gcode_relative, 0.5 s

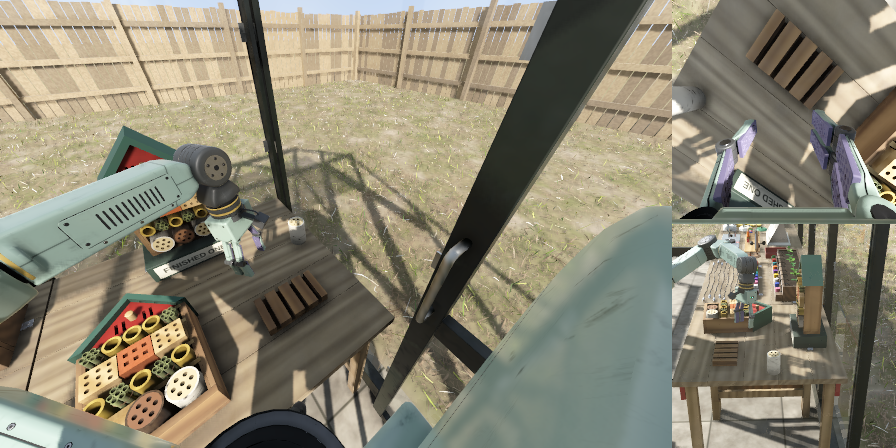R 643 -102 141, -6 -9 -99, -63 77 -3, 69. Base. Camera 224 -50 562, 61 -45 -65, -59 -80 0

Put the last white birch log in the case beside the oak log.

G91 G1 X72.0 Y-109.0 Z-0.8 A3.3 B-2.1 C-8.3 S68.9
